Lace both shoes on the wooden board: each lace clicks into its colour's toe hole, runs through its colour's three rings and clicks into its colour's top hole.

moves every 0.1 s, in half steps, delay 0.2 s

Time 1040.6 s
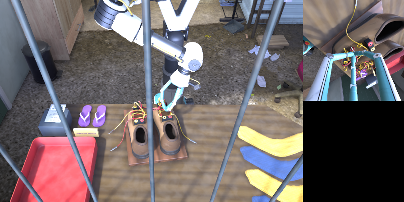C546 R514726460467593482424463447001t500495699i508505699m494503699e461615478

R493498502503490465500
R493502502502486456500
R493504502502486449500
R493506502504486446500
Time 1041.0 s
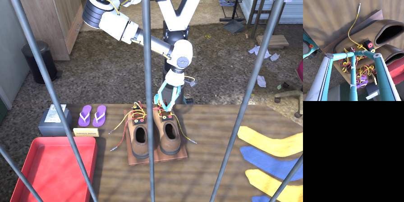C546 R514726459486597482422478442001t500495699i508505699m494503699e445616483

R492504499504488446500e368548580
R494502498503492460500
hold
hold
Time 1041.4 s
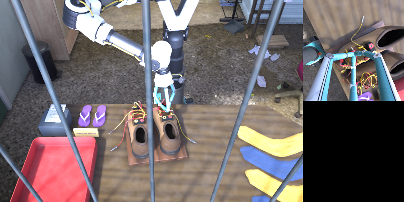C546 R514728459516597485423503436000t500496699i508505699m494503699e424623494

hold
hold
Rt500499500i504502500m500499500
Rt500499500i503502499m500499500
